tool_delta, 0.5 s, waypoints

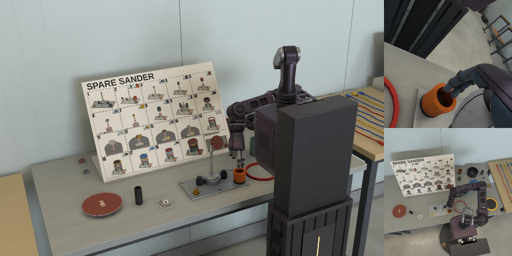R 161 870 1570, -1 100 1, -4 1 -100, 58, tips 12 4 104, 20 75 105, 5 75 105, -8 34 55, -18 33 49. Base. Camera 952, -1 42 91, 100 4 0

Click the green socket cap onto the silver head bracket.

R506358497499501547500t500500500i500501500m500500500r500500500l501499501 B500500500
